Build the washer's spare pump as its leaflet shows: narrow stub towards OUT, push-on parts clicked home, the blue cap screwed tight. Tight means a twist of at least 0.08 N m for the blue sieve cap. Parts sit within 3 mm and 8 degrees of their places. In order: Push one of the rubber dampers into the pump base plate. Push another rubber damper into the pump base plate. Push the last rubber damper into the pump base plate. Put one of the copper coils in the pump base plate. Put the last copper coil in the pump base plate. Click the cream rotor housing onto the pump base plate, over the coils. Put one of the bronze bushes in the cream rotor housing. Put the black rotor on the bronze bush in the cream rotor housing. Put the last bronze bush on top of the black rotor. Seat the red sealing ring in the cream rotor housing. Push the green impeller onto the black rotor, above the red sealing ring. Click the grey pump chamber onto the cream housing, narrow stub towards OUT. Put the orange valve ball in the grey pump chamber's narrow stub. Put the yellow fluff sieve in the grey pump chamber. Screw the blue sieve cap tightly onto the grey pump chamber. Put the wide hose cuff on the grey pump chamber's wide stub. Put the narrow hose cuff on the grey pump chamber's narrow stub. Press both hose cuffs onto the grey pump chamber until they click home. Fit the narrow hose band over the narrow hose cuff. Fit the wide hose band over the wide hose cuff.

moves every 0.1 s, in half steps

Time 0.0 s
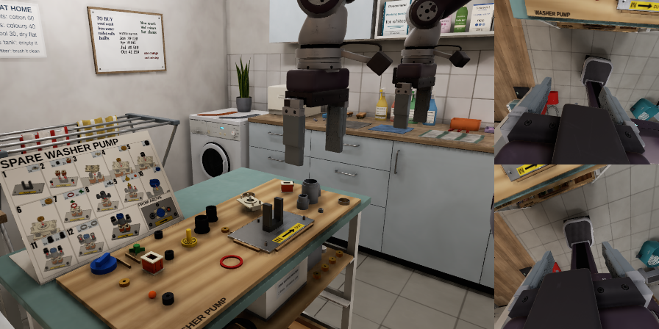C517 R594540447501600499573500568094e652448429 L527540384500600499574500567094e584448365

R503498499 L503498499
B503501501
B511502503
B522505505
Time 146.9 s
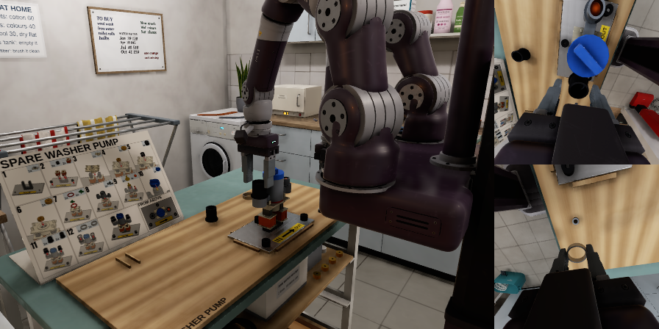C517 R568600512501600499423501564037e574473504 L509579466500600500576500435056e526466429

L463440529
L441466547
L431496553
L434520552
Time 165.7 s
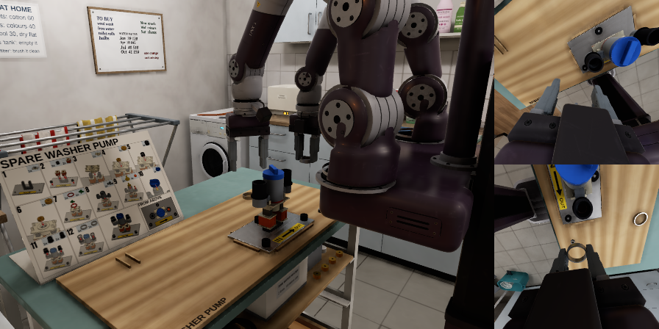C517 R543574497501600500423501564037e575456481 L501567452501600500598499520063e529457415

R433486455e474504476 L441526418
R435508456e460516485 L440530420
R444516464e460520489 L440532420
R464514475e472516493 L447530427
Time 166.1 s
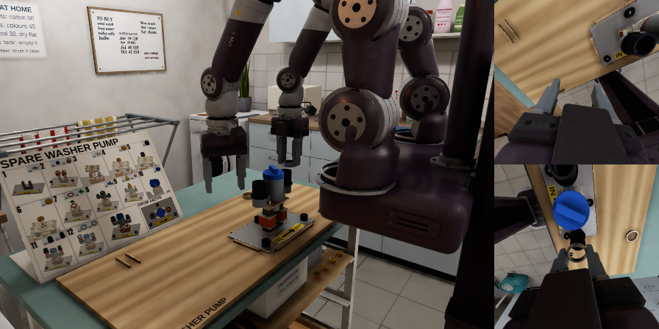C517 R530575489501600500423501564037e568459477 L488574435501600500598499520063e521460410

Re488508498 L458524440
R499500497 L474516460
L490506481
hold
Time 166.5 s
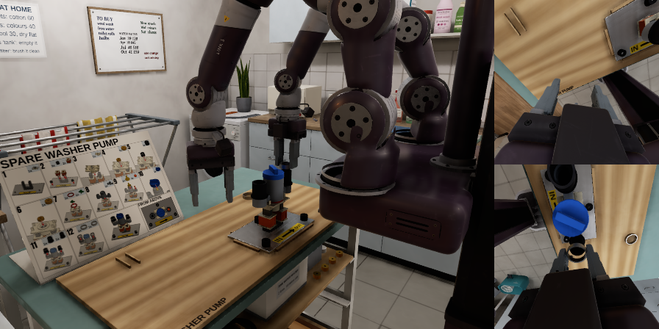C517 R529576488500600499423501564037e566460476 L483577428501600500598499520063e516462408

hold
hold
hold
hold
L503496502
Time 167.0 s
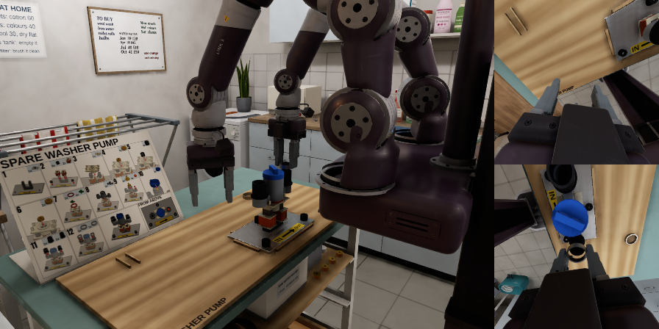C517 R529576488500600499423501564037e566460476 L483577428500600499598500520063e516462408

hold
hold
hold
R502506501
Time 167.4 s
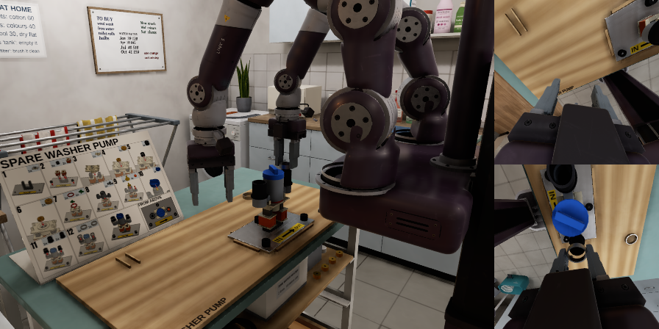C517 R529576488500600499423501564037e566460476 L483577429500600499598500520063e517462408

R502514501
R503514499
R503510499
hold
